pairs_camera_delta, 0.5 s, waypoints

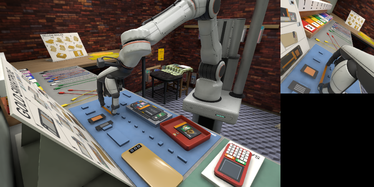R -135 52 639, -8 94 34, -64 -31 70, 48, tips 21 19 177, 21 114 178, 9 62 94, -14 58 84, -30 58 76. Base. Camera 344, -1 -91 -41

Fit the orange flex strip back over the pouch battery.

position x=+98 y=-15 z=-10 grip=-14 thumb thumb_x=+0 thumb_y=+12 thumb_z=-1 index index_x=+1 index_y=-12 index_z=-1 middle middle_x=+0 middle_y=+2 middle_z=-5 ring ring_x=-1 ring_y=+3 ring_z=-4 little little_x=+0 little_y=+1 little_z=-2 | base forward=+0 left=+0 turn_left=+0.0
